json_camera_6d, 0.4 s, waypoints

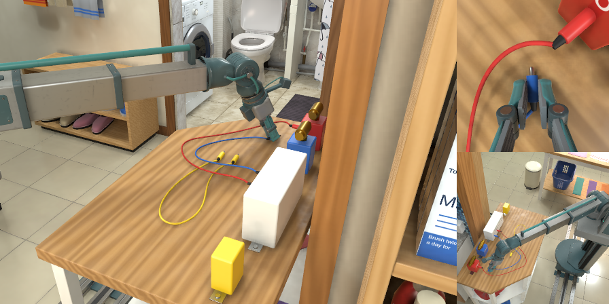R 122 -52 1178, 40 67 63, 44 46 -77, 11. Base. Camera 575, 2 -86 -51
{"arm": {"position": [0.122, -0.052, 1.178], "rotation": [0.806, -0.582, 0.110, 0.438, 0.461, -0.771], "gripper": 0.011}, "base": [0.000, 0.000, 0.000]}

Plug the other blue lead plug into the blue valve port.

{"arm": {"position": [0.120, -0.081, 1.143], "rotation": [0.868, -0.496, -0.034, 0.250, 0.495, -0.832], "gripper": 0.000}, "base": [0.000, 0.000, 0.000]}
